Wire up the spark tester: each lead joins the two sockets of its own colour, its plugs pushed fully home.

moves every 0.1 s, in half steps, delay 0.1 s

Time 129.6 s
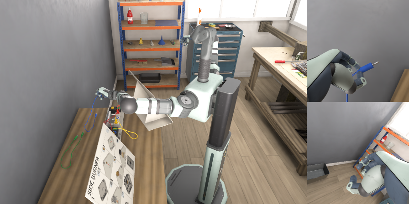C533 R569664729459591497446479582011t515523591i515556592m505537562r491533555e609625644 L407696570428567520555572458000t513470590i516457591m506462553r491464547e467655482

L566512478462524530500e512466501
L565516477462522530500e506472509
L564522474461522531500e501482523
L560526473461524531500e497494525
L553534473461524531500e491510520
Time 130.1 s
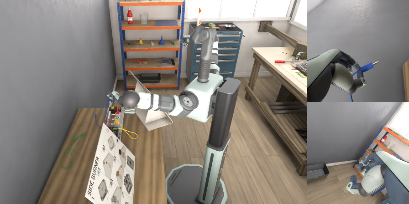C533 R569664729459591497446479582011t515523591i515556592m505537562r491533555e609625644 L425700564415550517522562424000t513470590i516457591m506462553r491464547e470646482

L544546475461522531500e486530517
L532552478461522531500
L516550484461522531500
L504542491463520528500
L499532494470518523500
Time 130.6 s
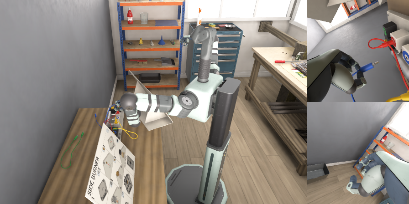C533 R569664729459591497446479582011t515523591i515556592m505537562r491533555e609625644 L433712559408532521490531406000t513470590i516457591m506462553r491464547e467652486

L498520496482512515500
L500508497493504507500
hold
hold
hold
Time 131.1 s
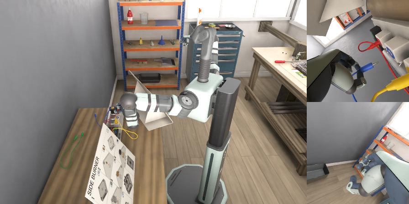C533 R569664729459591497446479582011t515523591i515556592m505537562r491533555e609625644 L433715559406526524480518404000t513470590i516457591m506462553r491464547e467652488

hold
hold
hold
hold
hold
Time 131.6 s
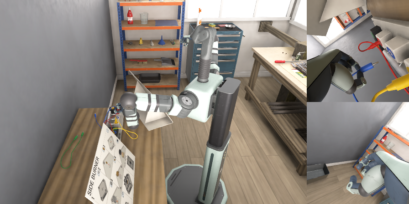C533 R569664729459591497446479582011t515523591i515556592m505537562r491533555e609625644 L433715559406526524480518404000t513470590i516457591m506462553r491464547e467652488

hold
hold
hold
hold
hold
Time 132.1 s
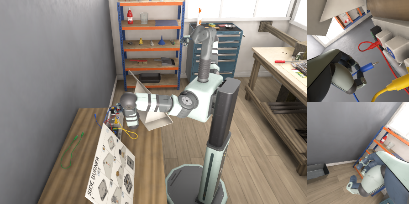C533 R569664729459591497446479582011t515523591i515556592m505537562r491533555e609625644 L433715559406526524481518404000t513470590i516457591m506462553r491464547e467652488

hold
hold
hold
L503512500501500496500
L503522500500500493500
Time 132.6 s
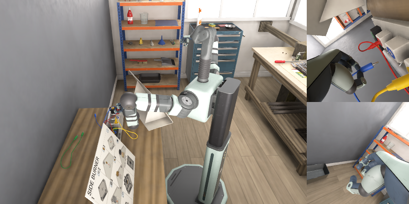C533 R569664729459591497446479582011t515523591i515556592m505537562r491533555e609625644 L433715559406526524481518404000t513470590i516457591m506462553r491464547e467652488

L503526500500500493500
L503526500500500493500
L503522500
L501514498501500498500
L501510498
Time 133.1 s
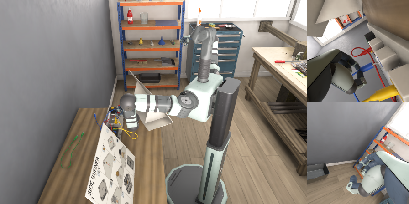C533 R569664729459591497446479582011t515523591i515556592m505537562r491533555e609625644 L433722560408531524482519404000t513470590i516457591m506462553r491464547e466656490

L502508497
L501506496
hold
hold
hold
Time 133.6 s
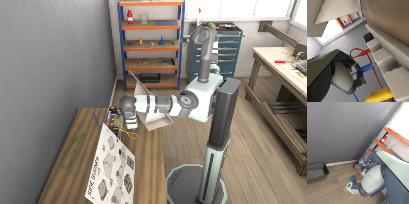C533 R569664729459591497446479582011t515523591i515556592m505537562r491533555e609625644 L433723560408531524482520404000t513470590i516456591m506462553r491464547e466657491

hold
L502504497489502495500
L502506497480502491500
L501504498477500491500
L501506496477498491500
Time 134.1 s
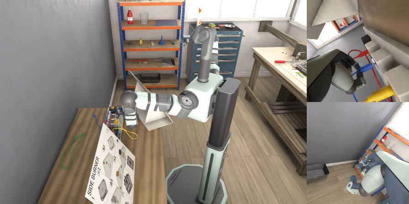C533 R569664729459591497446479582011t515523591i515556592m505537562r491533555e609625644 L433724560410537522482512402000t513470589i516456592m506462553r491464547e467652492

L497518493483498493500
L499532492492500494500
L498538489
L497534491495500497500
L497536491
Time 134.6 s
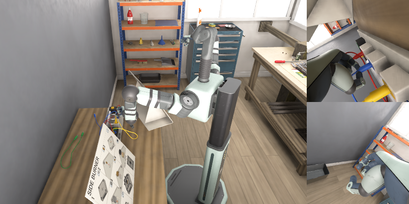C533 R569663729459591497447479582011t515523591i515556592m505537562r491533555e609625644 L433727560411542518483505402000t512469589i516455592m506462553r491464547e468646495

L499532492
L500516493497502500500
L503500495499502502500
L503498495
L503500495502500501500
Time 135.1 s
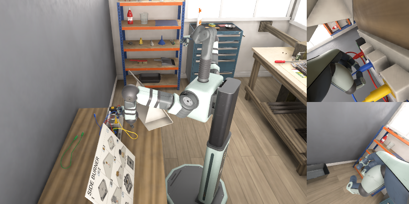C533 R568664730459591497446479582011t515523591i515556592m505537562r491533555e608625644 L433726560411543517482504402000t513469589i516455592m506462553r491464547e468645495

hold
L503500495
hold
L502500497503498495500t503490495i503511492
L505498496509496484500t502497498i501503496m500501504r500501503
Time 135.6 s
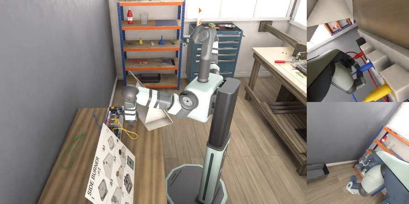C533 R569664730459591497446479582011t515523591i515556592m505537562r491533555e609625644 L433726560411543518483505402000t513469589i516455592m506462553r491464547e468645495

L511492495515492471500t501505501i499493499m500502507r500502507e508480481
L522482493520486460500t501508502i499489500m500500506r500500506e515470471
L530466492523482457500i499490500m500500503r500500505
L532450493523478457500t500504501i499494501m499500504r500501503
L518438495523474457500
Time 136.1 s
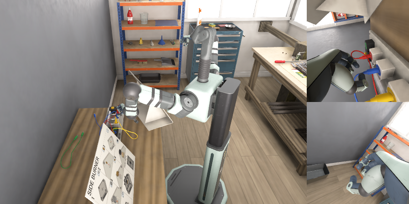C533 R569664729459591497446479582011t515523591i515556592m505537562r491533555e609625644 L438722558426565516500523403010t514476591i515445591m506463559r491465555e472638489

L490424500523470460500i500501500
L461418504522466462500i500501500
L438426508521466463500
L424440511521464463500
L416452512521462466500e502494521
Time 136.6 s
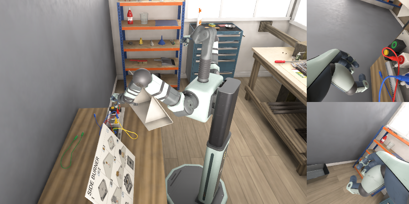C533 R569664730459591497447479582011t515523591i515556592m505537562r491533555e609625644 L430703560449585513537536415010t514477591i514444592m505464562r491467556e485619487

L410466513523460470500
L408480514523462470500
L405492517523462470500
L406506515524460473500
L412524514524458476500
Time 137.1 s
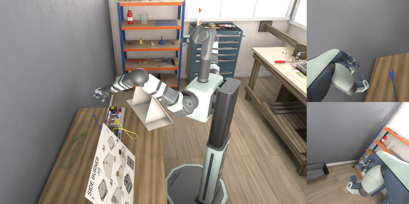C533 R569664729459591497446479582011t515523591i515556592m505537562r491533555e609625644 L406697565470594517575535443010t514477591i514444592m505464562r491467556e481622495

L420544513524458476500
L438564508524458476500
L464580502523458477500
L490588500522458479500
L509590501524456480500
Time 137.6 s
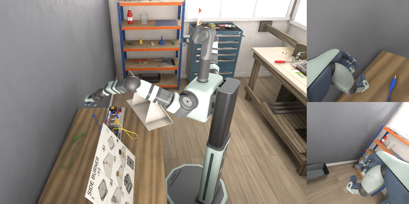C533 R568664730459591497446479582011t515523591i515556592m505537562r491533555e609625644 L390714568483594529596522484010t514477591i514444592m505464562r491467556e471639508

L516586501524456480500
L513576502524456480500
L508560506521460480500
L504542508518470485500
L502526504511480491500
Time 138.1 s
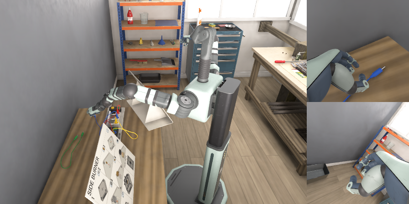C533 R569664730459591497446479582011t515523591i515556592m505537562r491533555e609625644 L393734570486590542597503526010t514477591i514444592m505464562r491467556e468653515

L501510498
L501500498
hold
hold
L499514509
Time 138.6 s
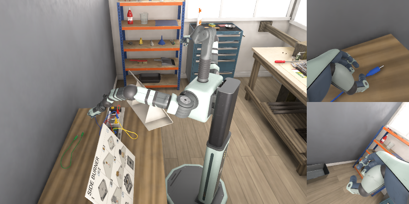C533 R569664729459591497446479582011t515523591i515556592m505537562r491533555e609625644 L393736571486589544595500532010t514477591i514444592m505464562r491467556e468657517

L496528519500498500500
L497532518
L498528510
L500524503
L501518498
